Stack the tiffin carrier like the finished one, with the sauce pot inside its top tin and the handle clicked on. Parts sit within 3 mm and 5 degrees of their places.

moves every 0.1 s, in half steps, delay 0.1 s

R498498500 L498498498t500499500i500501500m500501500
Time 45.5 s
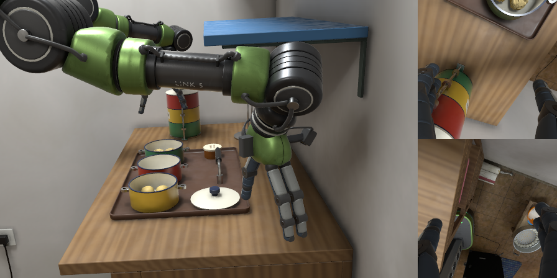C518 R520581394501600500541500409126t500425646i512574647m488574647e442506391 L458581584500600500405500469126t500575645i512426647m488426647e408497542

R494494495502502500500 L500500498502500498500t500491500i500509500m500509500
R487490485504506498500 L503502494503498494500t500488500i500512500m500512500
R475482468507510493500 L511506487505496486500t500489500i500511500m500511500
R466472451509516489500 L520508478508494477500t500489500i500511500m500511500
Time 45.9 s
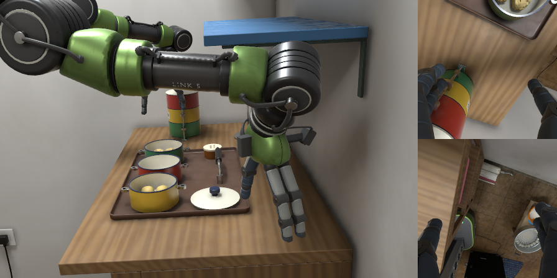C518 R519581393502600501539501408126t500425646i512574647m488574647e441507390 L459582584502600501405502469113t500566646i512436647m488436647e408498541

R454462436510520481500 L527506466509492469500t500489500i500511500m500511500
R449456424510522471500 L532500455511490463500t500489500i500511500m500511500
R443452421505518463500 L533492445509486459500t500489500i500511500m500511500
R441452419499512460500 L533482435506482457500t500489500i500511500m500511500
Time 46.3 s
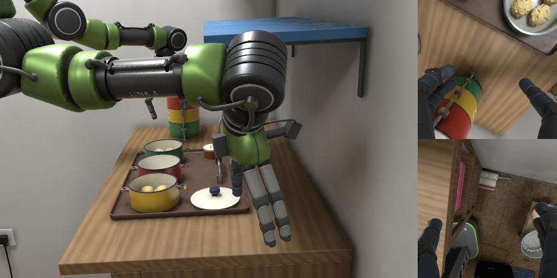C518 R512574382515599506528502404126t500425646i512574647m488574647e428514388 L465583578519598507409521465088t500553646i512448647m488448647e400506534

R439452417490508459500 L526472428503480460500t500489500i500511500m500511500
R437452415486504459500 L517466420499476460500t500489500i500511500m500511500
R432450413485506461500 L507460413493474464500t500489500i500512500m500512500
R430450412485508463500 L494454404487472467500t500488500i500512500m500512500
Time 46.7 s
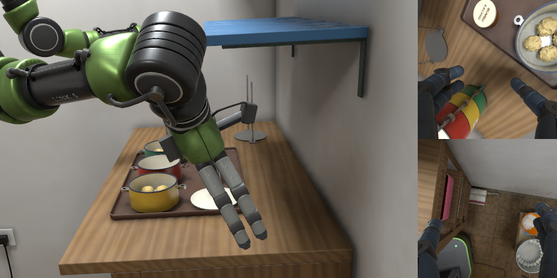C518 R502566368539592501523491403126t500425646i512574647m488574647e410520389 L470578566541590513422542454062t500540646i512461647m488461647e388515524

R432452413487512467500 L481450399483470471500t500488500i500512500m500512500
R439458421489514471500 L467450394478470474500t500487500i500513500m500513500
R450466436494514478500 L459450391472470478500t500487500i500513500m500513500
R464474453497510484500 L451452392469472485500i500509500m500509500
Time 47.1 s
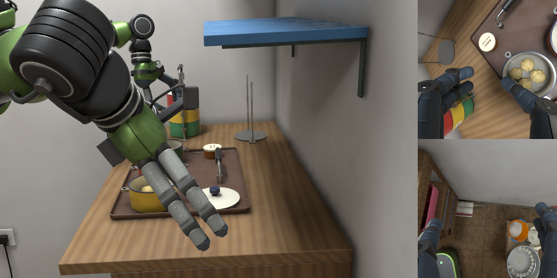C518 R491557352557582491512481403126t500425646i512574647m488574647e396522394 L466568546554583512441548435030t500524646i512477647m488477647e369521511

R478484472497508490500 L448456390465474489500t500487496i500510497m500510497
R489492487 L446460390461478493500t500496500i500504500m500504500
L451464392457480494500t500488496i500509497m500509497
R498498500500500500500 L457466393455484496500t500480490i500516494m500516494
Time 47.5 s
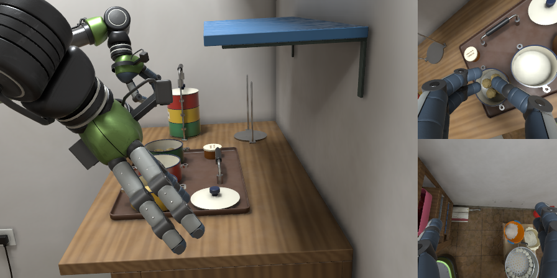C518 R488555348560579488508479403126t500425646i512574647m488574647e394523395 L458562529557582505453537420013t500515645i512484646m488484646e359523506

L471472396455488496500t500497499i500503499m500503499
L485476401455490494500t500509504i500495503m500495503
L502482411457492492500
L516488426461494491500
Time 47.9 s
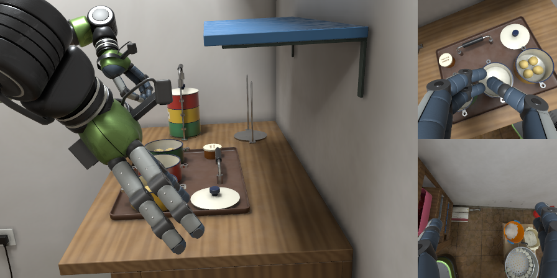C518 R488555348560579488508479403126t500425646i512574647m488574647e394523395 L454557511560579488461516409005t500511644i512489645m488489645e349522501

L523492444469498491500t500503501
L525496462477498492500i500499500m500499500
L518498478485498493500
hold
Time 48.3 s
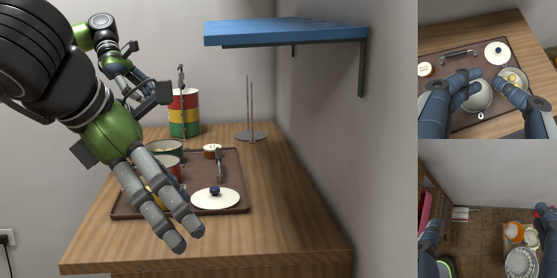C518 R488555348560579488508479403126t500425646i512574647m488574647e394523395 L459556501564573476464501407014t500516646i512485647m488485647e348522501

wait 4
L498498500
R496498500 L496498500
hold
hold
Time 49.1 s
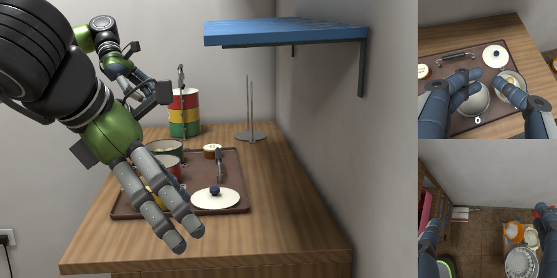C518 R488555348560579488508479403126t500425646i512574647m488574647e394523395 L459556500565572475464500407014t500516646i512485647m488485647e349522501

hold
hold
B500501500
B502507498
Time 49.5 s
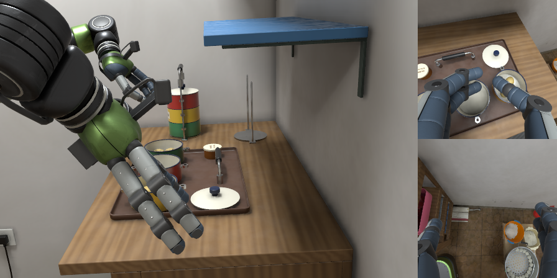C518 R488555348560579488508479403126t500425646i512574647m488574647e394523395 L459556500565572475464500407014t500516646i512485647m488485647e348522501

B504517495
B508529491
B511540487
B513550484
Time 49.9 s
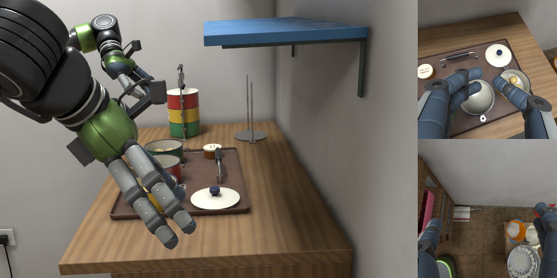C518 R486556353559579488507480402126t500425646i512574647m488574647e393523401 L460555506564572474462500407014t500516646i512485647m488485647e349522508

B515557483
B516562482
R498498498 B517564480
B517564479
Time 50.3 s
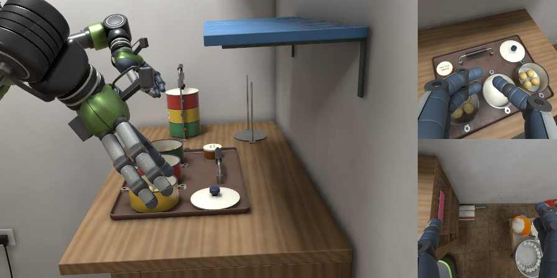C518 R479555376559579484501479402126t500425646i512574647m488574647e389523430 L462556530563572470457500410014t500516646i512485647m488485647e351522539

B517562480
B516558482
B514552484
B512544487
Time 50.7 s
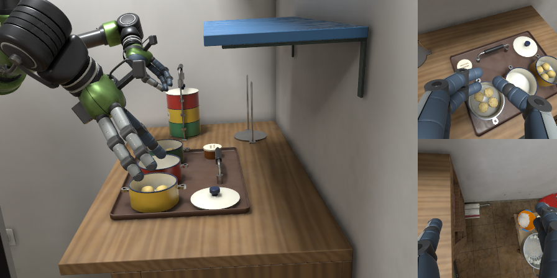C518 R474555393558579481496479402126t500425646i512574647m488574647e387523449 L465556547561572467452500412014t500516646i512485647m488485647e355522560

B509535490
B506524493
B503511496
hold
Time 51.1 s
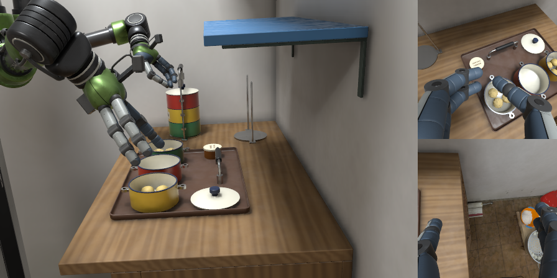C518 R472554404557579479493479403126t500425646i512574647m488574647e386523464 L467556559560572465450499413014t500516646i512485647m488485647e358522576

hold
hold
hold
hold
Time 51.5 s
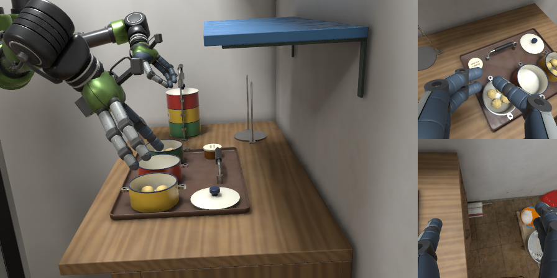C518 R472555402557579479493480402126t500425646i512574647m488574647e386523464 L467556556560572466450500413014t500516646i512485647m488485647e358522576

hold
hold
hold
hold
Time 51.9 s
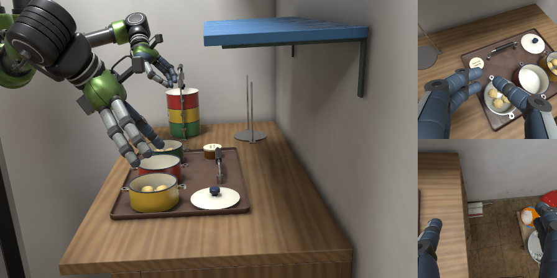C518 R472555403557579479493479402126t500425646i512574647m488574647e387523464 L467556558560572465450500413014t500516646i512485647m488485647e358522576

hold
hold
hold
R498500502 L498500502
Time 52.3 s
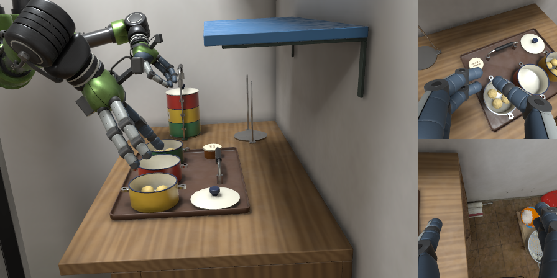C518 R472555403557579479493479402126t500425646i512574647m488574647e386523464 L467556557560572465450500413014t500516646i512485647m488485647e358522576

R498508502e500510500 L498508502e500510500
R498522500e500524500 L498522500e500524500
R496538500e500540500 L496540500e500540500
R496552500e500550500 L496554500e500548500
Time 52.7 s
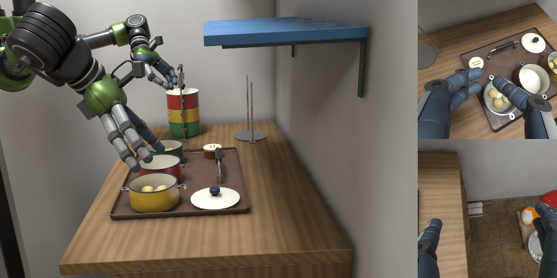C518 R472558403557579479493479402126t500425646i512574647m488574647e387524464 L467558558560572465450500413014t500516646i512485647m488485647e358524576

R498562500e498552502 L498564500e498552500
R498560500e498552502 L498560502e500552500
R498554502e500552500 L498554500e500552500
R496548502e500552500 L496550502e500552500
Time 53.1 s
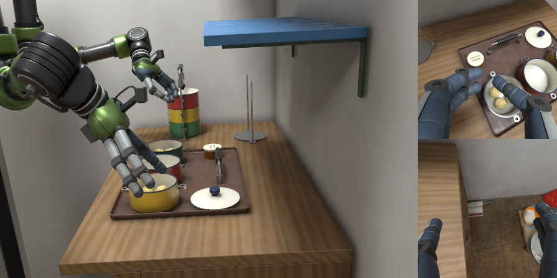C518 R472568403557579479493479402126t500425646i512574647m488574647e386532464 L467569557560572465450500413014t500516646i512485647m488485647e358532576

R496548502e500552500 L496548500e500552500
R498548500e500552500 L498548500e500552500
R498548500e500552500 L498548500e500552500
R498550500e500552500 L498552500e500552500
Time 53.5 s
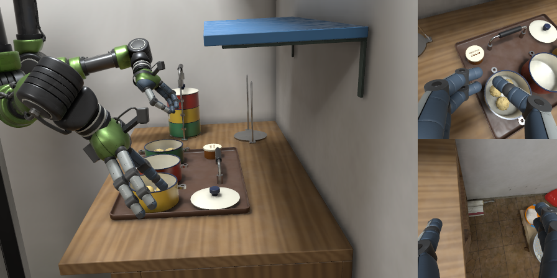C518 R472577403557579479493479402126t500425646i512574647m488574647e386541464 L467577557560572465450500413014t500516646i512485647m488485647e358541576

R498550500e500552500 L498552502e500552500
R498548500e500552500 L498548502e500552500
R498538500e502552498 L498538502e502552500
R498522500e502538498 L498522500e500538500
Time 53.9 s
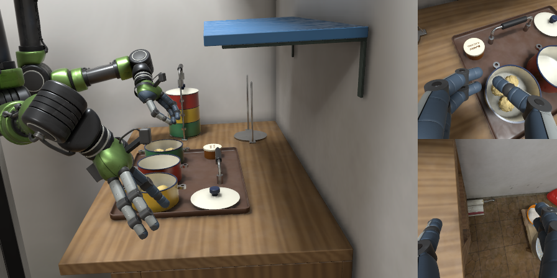C518 R472586403557579479493479402126t500425646i512574647m488574647e386550464 L467586558560572465450500413014t500516646i512485647m488485647e358550576

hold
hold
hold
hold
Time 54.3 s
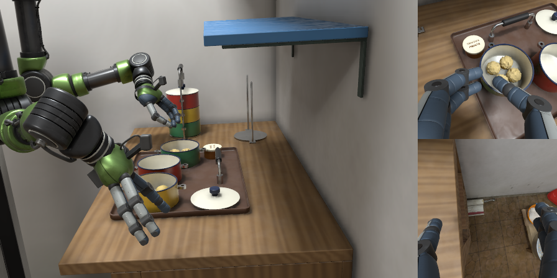C518 R472587403557579479493479402126t500425646i512574647m488574647e387555464 L467588557560572465450500413014t500516646i512485647m488485647e358555576

L510500499
L526502496
L547508490
L563518487
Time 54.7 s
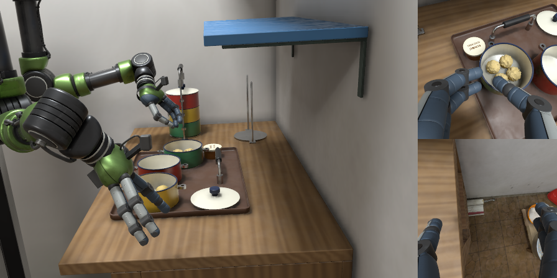C518 R472587403557579479493479402126t500425646i512574647m488574647e387555464 L470588557560572465450500413014t500516646i512485647m488485647e360555577

L559536487500502500500
L547550488
L524560494
L510562497
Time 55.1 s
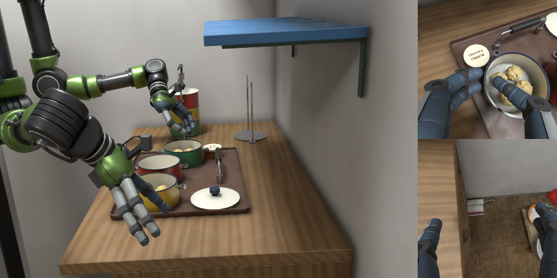C518 R472588403557579479493479402126t500425646i512574647m488574647e387555464 L480595555560572465449500414014t500516646i512485647m488485647e369555578

L500554500
L498542500
L498524500
hold
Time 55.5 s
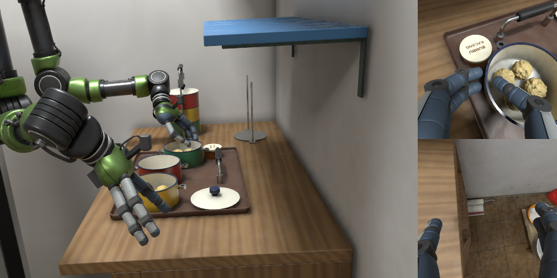C518 R472587403557579479493479402126t500425646i512574647m488574647e387555464 L480604554560572465449500414014t500516646i512485647m488485647e371555578

hold
Lt500495500i500505500m500505500
hold
Lt500494500i500506500m500506500
Lt500494500i500506500m500506500
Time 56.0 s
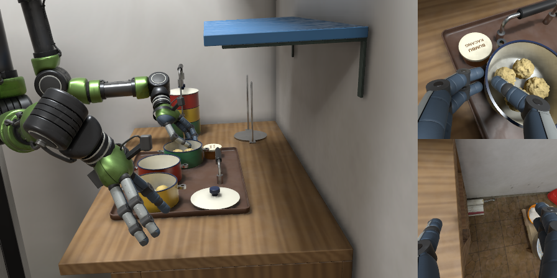C518 R472587403557579479493479402126t500425646i512574647m488574647e387555464 L480605554560572465449500414008t500513646i512488647m488488647e371555578

Lt500494500i500501500m500506500
Lt500499499i500502499m500501499
Lt500485492i500513494m500512494
L498500502t500472481i500524487m500523487
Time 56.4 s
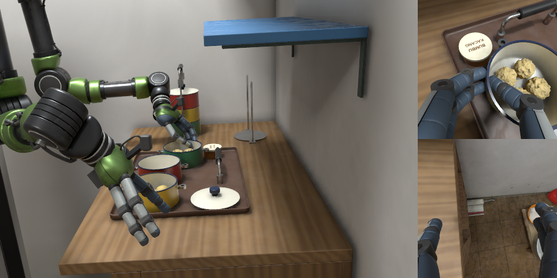C518 R472587403557579479493479402126t500425646i512574647m488574647e387555464 L480605554560572465449500414000t500509646i512490647m488492648e371555578

L498496502t500464472i500531481m500530481
L498484502t500466473
L498470500t500466474
L498462500m500530481
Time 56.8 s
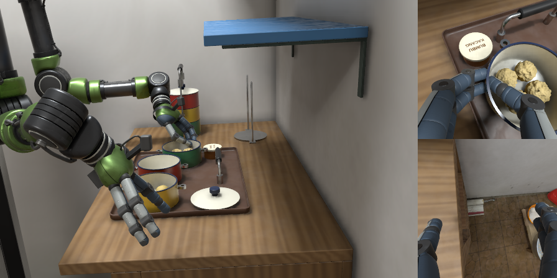C518 R472588403557579479493479402126t500425646i512574647m488574647e387555464 L480604555560572465449500414000t500506644i512493646m488493646e371555578

L498460500i500528483
L498470500
hold
hold
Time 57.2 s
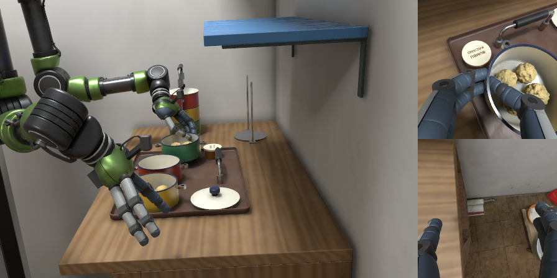C518 R472587403557579479493479402126t500425646i512574647m488574647e387555464 L480598554560572465449500414000t500506644i512494646m488493646e370555578

L498496502
hold
L498496502498500500500
L498490500498498500500
L498478500498494500500
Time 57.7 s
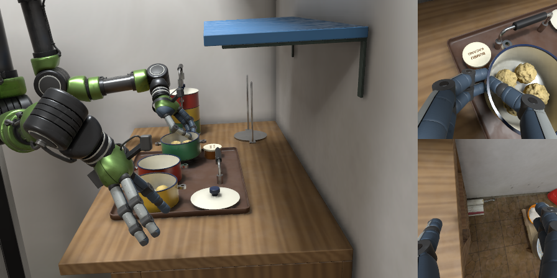C518 R472588403557579479493479402126t500425646i512574647m488574647e387555464 L480598555560572465449500414000t500506644i512494646m488493646e370555578

L500458502498486500500
L502436504498478500500
L509418507496470500500
L513406513496462502500
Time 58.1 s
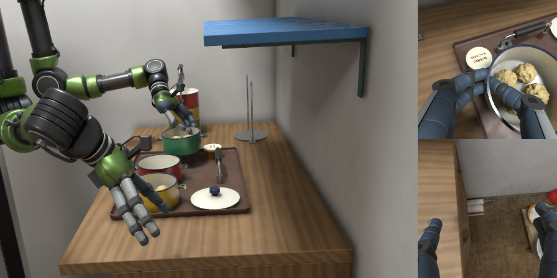C518 R472588403557579479493479402126t500425646i512574647m488574647e387555464 L481592555562572469455500411000t500506644i512494646m488493646e368555578

L516404523496458502500
L517410531496456502500
L515418537496454500500
L516426541496454500500
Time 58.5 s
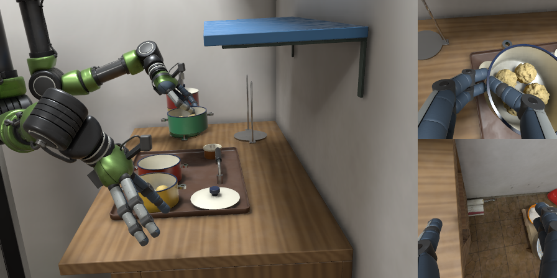C518 R472588403557579479493479402126t500425646i512574647m488574647e387555464 L484576558567573483477498403000t500506644i512494646m488493646e367555578

L514432545496454500500
L514438549496454500500
L514444551496454500500
L517450553496454500500t500467475m500531480
